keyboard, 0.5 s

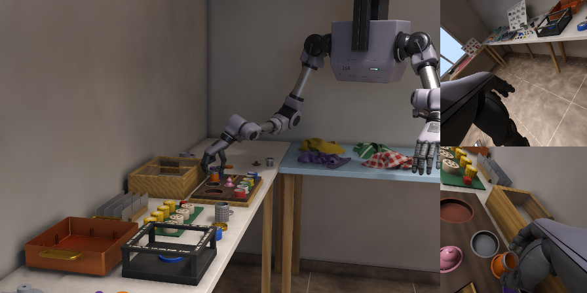R -22 557 2171, 0 100 0, -96 0 -28, 42, tips 15 17 125, 23 75 126, 5 74 126, -12 42 56, -28 39 52. L 625 382 1563, 0 100 0, 60 0 80, 96, tips 15 12 123, 26 -105 124, 5 -106 125, -16 -106 122, -40 -102 103. Base. Camera 628, 0 20 98, 100 0 0

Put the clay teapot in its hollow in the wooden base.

R> a32 r59 w56 e2 z39 thumb 0 -17 0 index 1 18 0 middle 0 18 0 ring 0 -1 6 little 0 -1 5
